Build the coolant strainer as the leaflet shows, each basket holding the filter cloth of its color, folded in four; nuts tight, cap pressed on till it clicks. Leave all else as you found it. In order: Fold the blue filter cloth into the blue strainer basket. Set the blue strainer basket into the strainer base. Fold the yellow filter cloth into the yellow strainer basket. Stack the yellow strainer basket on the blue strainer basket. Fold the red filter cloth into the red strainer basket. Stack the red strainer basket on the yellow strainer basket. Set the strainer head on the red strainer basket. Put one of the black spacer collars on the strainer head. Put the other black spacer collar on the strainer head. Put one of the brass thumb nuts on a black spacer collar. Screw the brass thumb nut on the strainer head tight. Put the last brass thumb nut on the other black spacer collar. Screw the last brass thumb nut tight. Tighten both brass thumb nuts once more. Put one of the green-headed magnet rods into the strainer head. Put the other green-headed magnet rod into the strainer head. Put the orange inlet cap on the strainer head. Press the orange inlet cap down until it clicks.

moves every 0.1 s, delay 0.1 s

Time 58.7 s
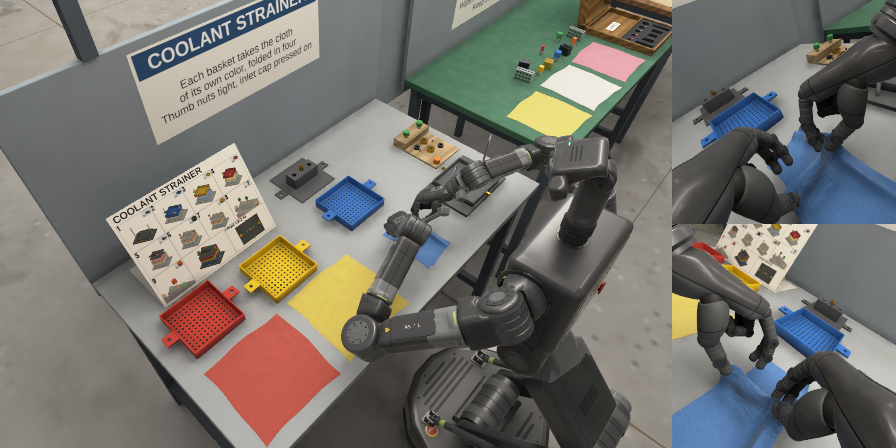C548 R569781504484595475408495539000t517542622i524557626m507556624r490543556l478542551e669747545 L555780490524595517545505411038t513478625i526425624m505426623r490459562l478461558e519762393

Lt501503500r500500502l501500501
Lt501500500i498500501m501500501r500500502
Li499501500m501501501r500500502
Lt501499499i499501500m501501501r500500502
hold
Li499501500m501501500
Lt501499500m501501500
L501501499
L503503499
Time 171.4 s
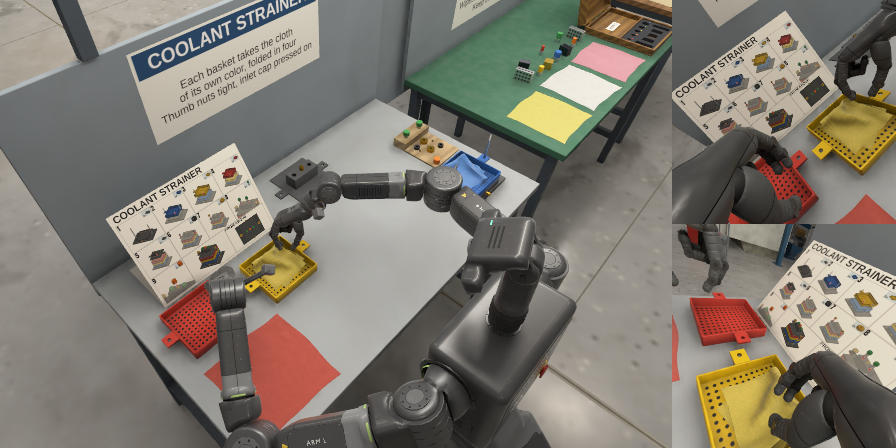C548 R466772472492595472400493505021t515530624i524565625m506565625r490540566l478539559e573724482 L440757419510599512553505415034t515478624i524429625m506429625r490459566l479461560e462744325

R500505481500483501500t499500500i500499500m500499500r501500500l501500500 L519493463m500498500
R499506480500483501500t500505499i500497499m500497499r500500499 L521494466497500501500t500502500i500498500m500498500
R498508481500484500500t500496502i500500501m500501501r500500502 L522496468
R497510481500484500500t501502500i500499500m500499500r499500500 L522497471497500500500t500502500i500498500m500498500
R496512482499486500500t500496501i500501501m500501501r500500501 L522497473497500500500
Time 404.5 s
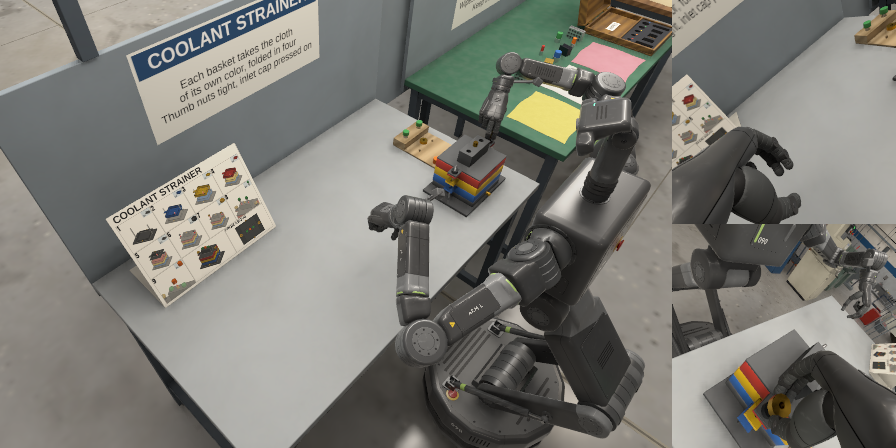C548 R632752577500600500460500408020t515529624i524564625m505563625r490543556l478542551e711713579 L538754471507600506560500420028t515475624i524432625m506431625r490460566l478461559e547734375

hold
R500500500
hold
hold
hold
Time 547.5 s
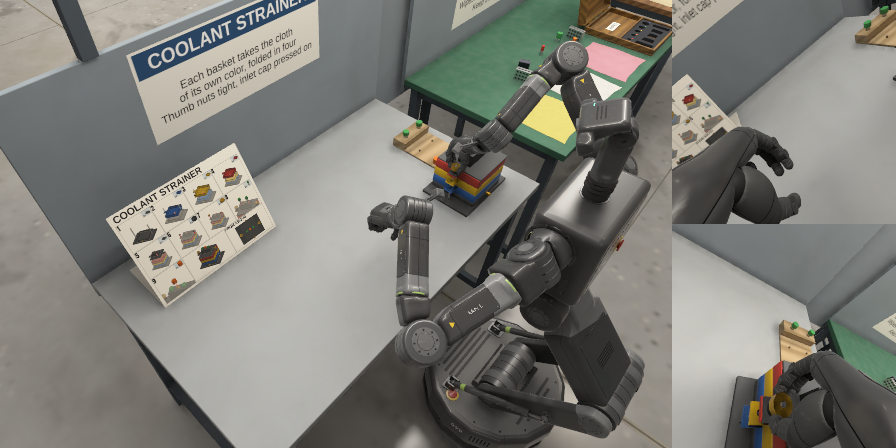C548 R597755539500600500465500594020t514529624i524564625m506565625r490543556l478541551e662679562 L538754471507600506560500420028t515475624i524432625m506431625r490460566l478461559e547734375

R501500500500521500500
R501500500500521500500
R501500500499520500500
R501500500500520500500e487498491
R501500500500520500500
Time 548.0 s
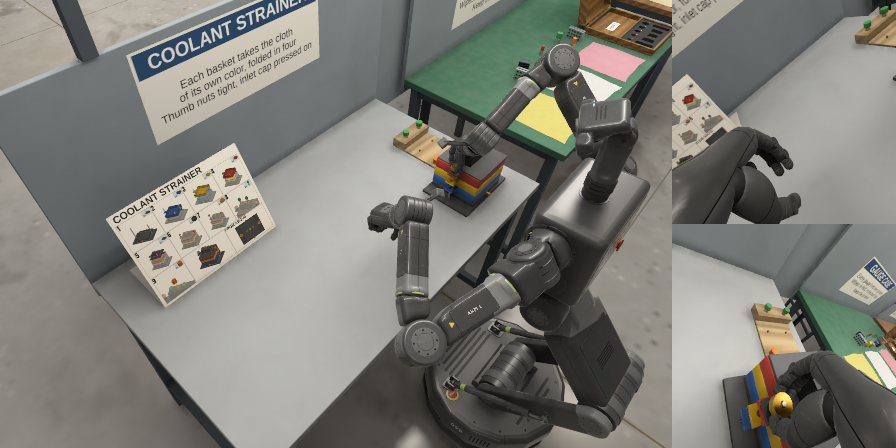C548 R597755539500600500500500600020t514529624i524564625m506565625r490543556l478541551e655678558 L538754471507600506560500420028t515475624i524432625m506431625r490460566l478461559e546734375

R501500500500520500500
R501500500500520500500
R501500501500520500500
R501500501500521501500t505526490
R501500500500521501500
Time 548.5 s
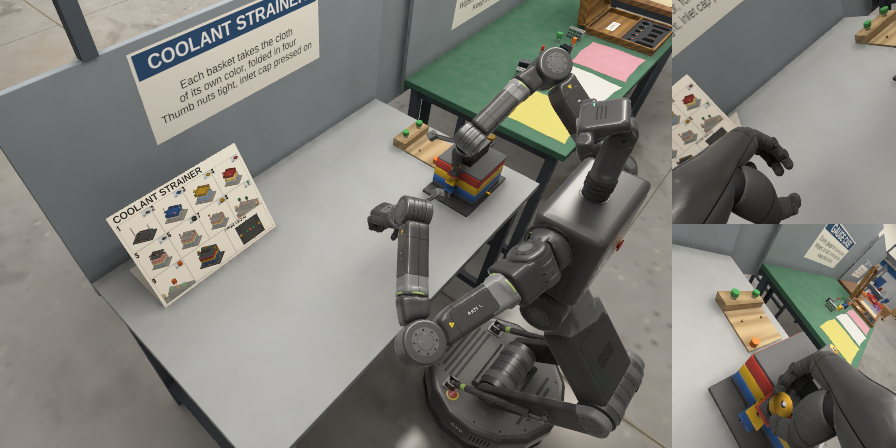C548 R597755539500600500534500594020t514529624i524564625m506565625r490543556l478541551e649679554 L538754471507600506560500420028t515475624i524432625m506431625r490460566l478461559e546734375

R501500501500520500500
R501500501499518500500
R501500501499512500500
hold
R501500500500501500500
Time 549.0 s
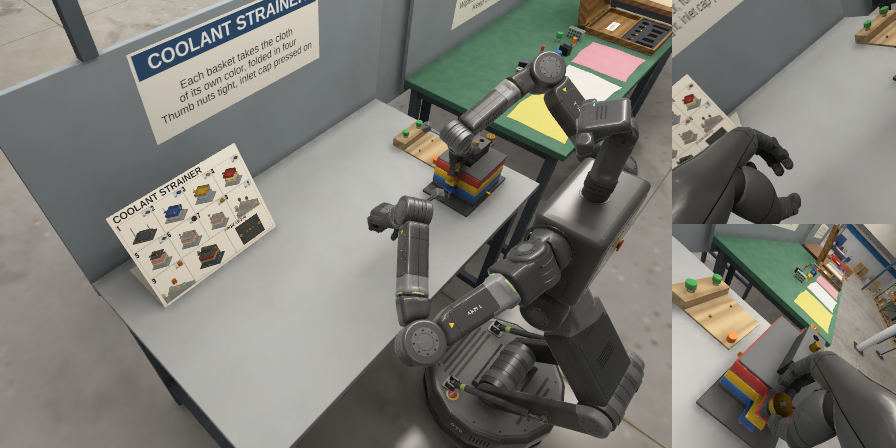C548 R597755539500600500561500579020t515529624i524564625m506565625r490543556l478541551e645681553 L538754471507600506560500420028t515475624i524432625m506431625r490460566l478461559e546734375

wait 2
Rt502515496i498492498m500494498
Rt500501500i500499500m500499500
Rt500499500i500501500m500501500
Rt500499500i500501500m500501500
Rt500498500i500502500m500502500
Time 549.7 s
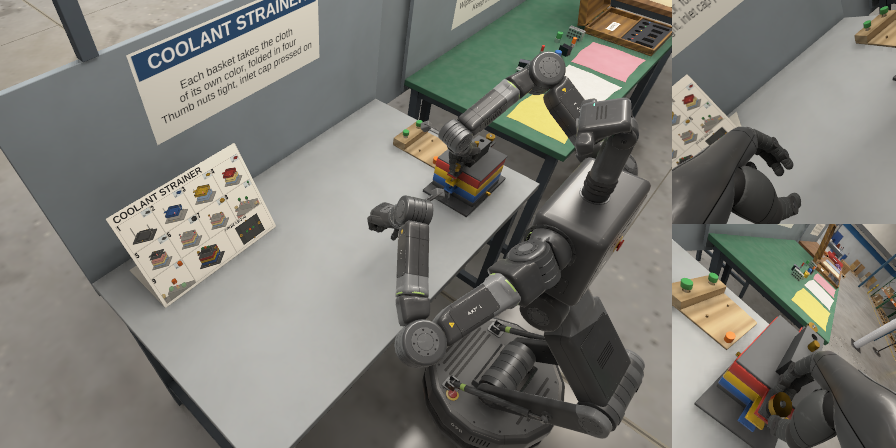C548 R597755539500600500562500578023t515528624i525566626m506565625r490543556l478541551e645681553 L538754471507600506560500420028t515475624i524432625m506431625r490460566l478461559e546734375

R501500501t500498500i500502500m500503500
hold
Rm500503500
R501499502500496501500m500503500e502495498
R501498502500489501500m500503500
R501497502500482501500
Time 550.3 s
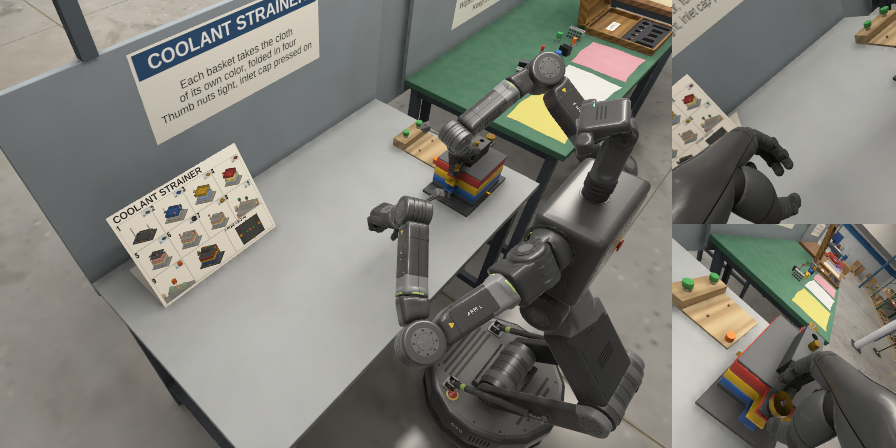C548 R596755539500600500561500579027t515526624i525569626m506567625r490543556l478541551e645680552 L538754471507600506560500420028t515475624i524432625m506431625r490460566l478461559e546734375

R502497502500479500500i500499500m501503501
R502496502500478500500
R501496501499478500500
R501496501499478501500
R501498500500479501500m500500499
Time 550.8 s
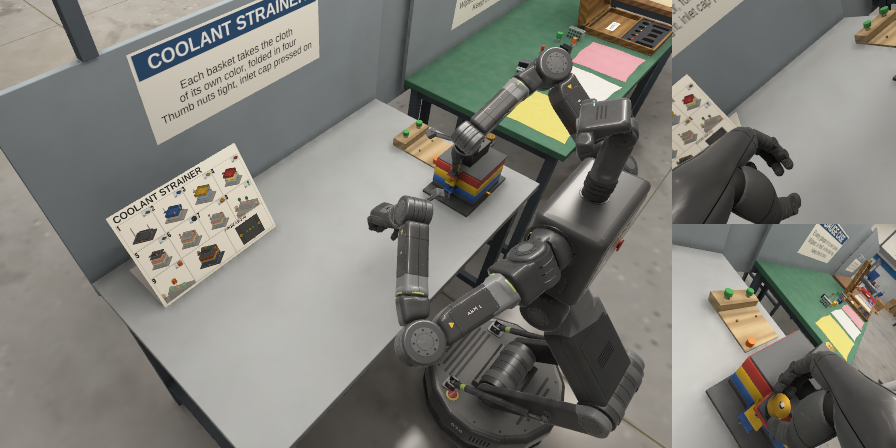C548 R597754539500600500532500595029t515525624i525568626m507570626r490543556l478541551e650678554 L538754471507600506560500420028t515475624i524432625m506431625r490460566l478461559e546734375

R502499500500479500500m500499500
R501499499500479500500m500498500
R501499500500479500500i499500500r500499502l500499502
R501499500500479500500i499501500r500497504l501497503e515497507
R502499501500479500500r500498506l500498505
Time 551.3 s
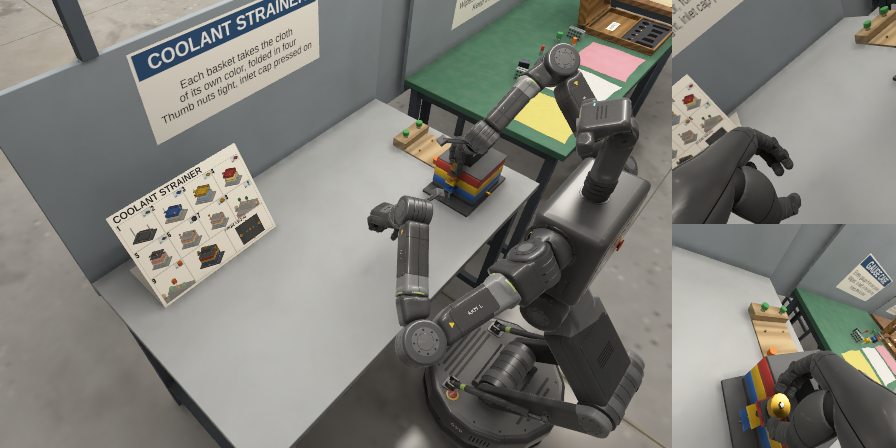C548 R596753539500600500496500600028t515525624i525568626m507569626r490543557l478541552e656678559 L538754471507600506560500420028t515475624i524432625m506431625r490460566l478461559e547734375

R502499501500479501500l500500503
R502499500500479501500r500500504l500500503
R501499500500479500500l500500503
R501499500500479500500r500500502l501499502
R501500500500479500500r500500502l501500502
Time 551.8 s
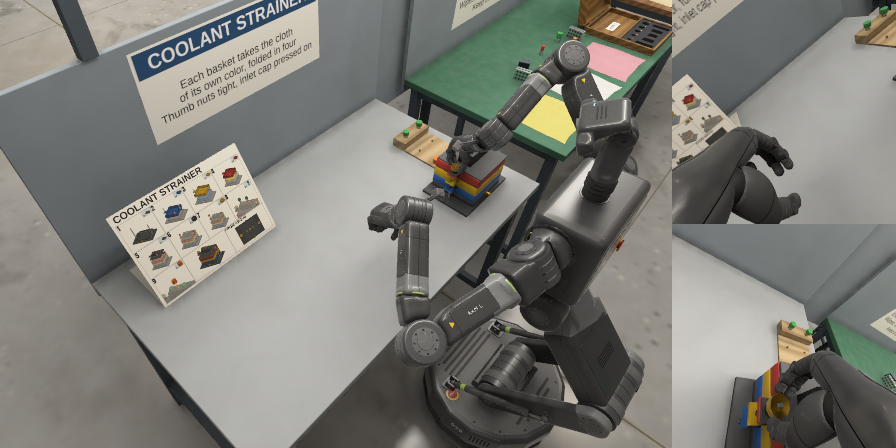C548 R597753539500600500461500592028t515525624i524569626m507568626r490540563l478539557e665679563 L538754471507600506560500420028t515475624i524432625m506431625r490460566l478461559e547734375

R501500500500479500500r500500502
R501499501500479500500m500501500e520505510
R501499501500479500500
R502499501500479500500
R502500500500480500500
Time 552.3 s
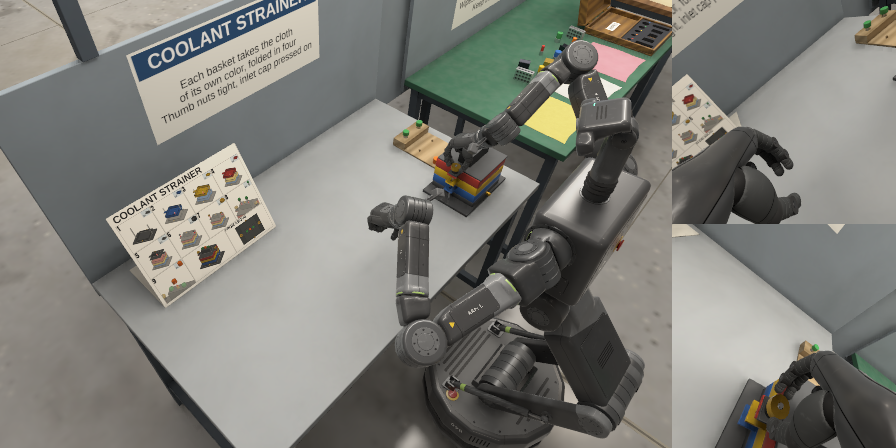C548 R597753539500600500431500572029t515525624i524569626m507569626r490540566l479539559e674682568 L538754471507600506560500420028t515475624i524432625m506431625r490460566l478461559e547734375

R501499501499480501500
R501499501499479501500
R501499501500479500500e519509508
R502499500500479500500
R501499500500479500500
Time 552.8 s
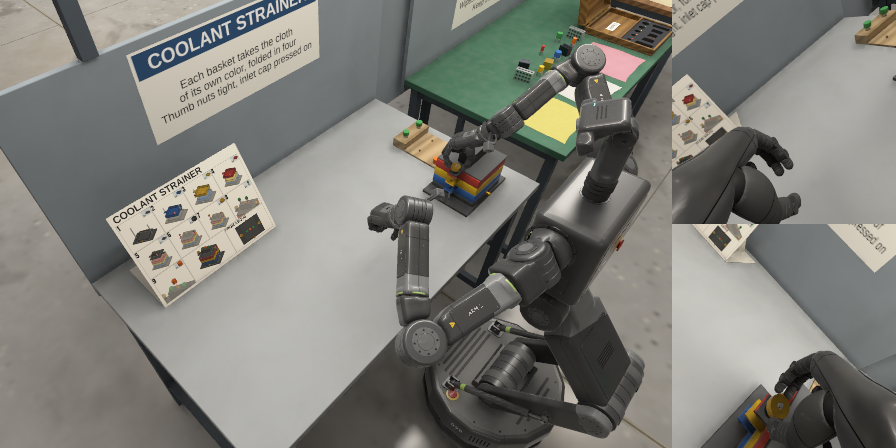C548 R597753539500600500410500543029t515525624i524569626m507569626r490540566l479539559e683687573 L538754471507600506560500420028t515475624i524432625m506431625r490460566l478461559e547734375

R501500501500479500500
R501500501500479500500e512508504
R501499501500480500500
R501499500500480500500
R501499501500479500500
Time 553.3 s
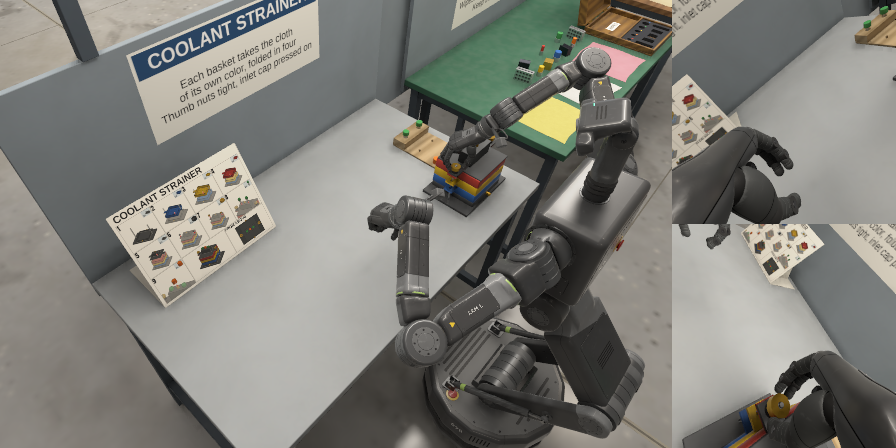C548 R597753539500600500400500509029t515525624i524569626m507569626r490540566l479539559e689691575 L538754471507600506560500420028t515475624i524432625m506431625r490460566l478461559e547734375

R501500501500478500500
R501499501500479501500
R501500500500479500500
R501499500500479500500
R501500500500479500500e496510503
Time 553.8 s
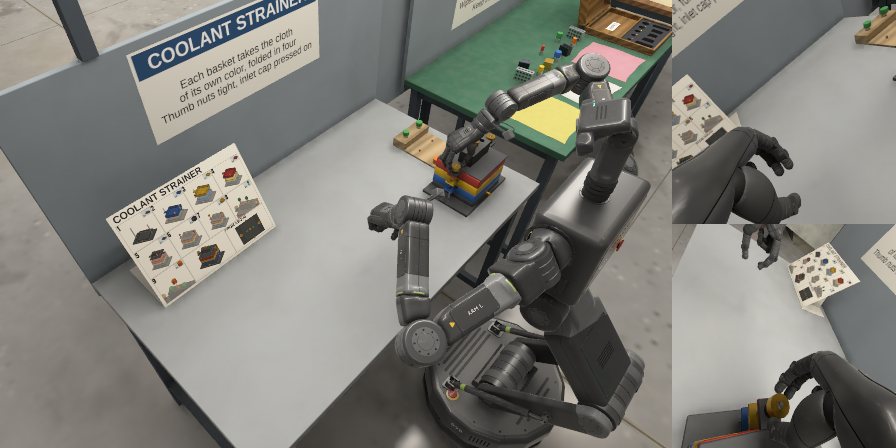C548 R597753539500600500404500473029t515525624i524569626m507569626r490540566l479539559e691697578 L538754471507600506560500420028t515475624i524432625m506431625r490460566l478461559e547734375

R501499501500479500500
R501499501500479500500
R501500500500478500500
R501500500500479500500
R501499500500479500500
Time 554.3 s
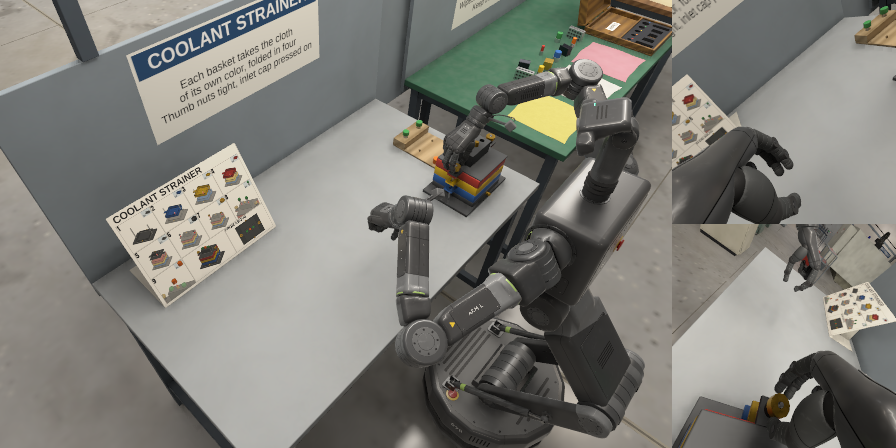C548 R597753539500600500419500441029t515525624i524569626m507569626r490540566l479539559e689703579 L538754471507600506560500420028t515475624i524432625m506431625r490460566l478461559e547734375

R501499501500479500500
R501499500500479500500e487507500
R500500500500479500500
R500499500500479500500
R501499500500479500500
